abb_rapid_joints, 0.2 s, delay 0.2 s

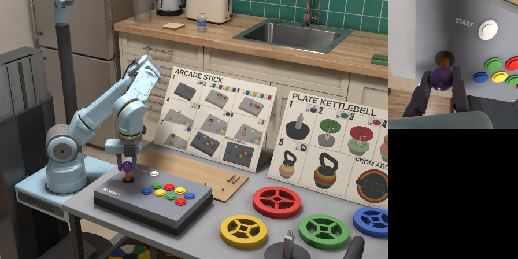R joints 136 -51 79 110 17 105 -39, 456 -100 105, 0 1 -100, 88 47 1, 32. Torso joints 322. Camera 1314 -1195 912, -45 77 -44, 86 51 1
MoveAbsJ [135.8,-50.7,78.6,109.9,16.9,104.5,-39.3], vmax, fine, tool0;
g_MoveTo 32.5;
Set_torso [321.5];

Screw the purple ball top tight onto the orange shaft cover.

MoveAbsJ [139.6,-58.3,73.2,109.1,16.7,114.7,-20.6], vmax, fine, tool0;
g_MoveTo 24.4;
